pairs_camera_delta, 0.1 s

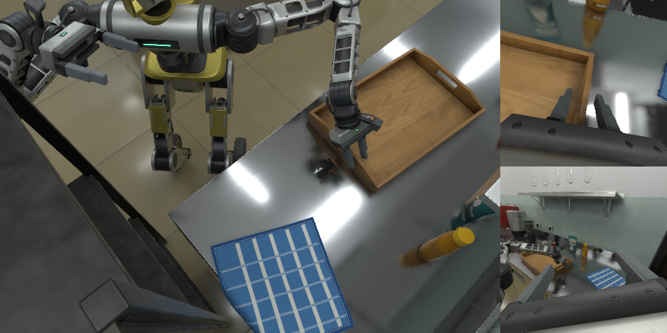R -256 -203 675, 95 30 -6, -26 70 -66, 110. L 307 -22 1004, 34 78 53, -82 52 -24, 40. Camera 962, 0 -41 -91

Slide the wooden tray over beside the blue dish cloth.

R: position x=+0 y=+0 z=+0 | L: position x=+0 y=+3 z=+7
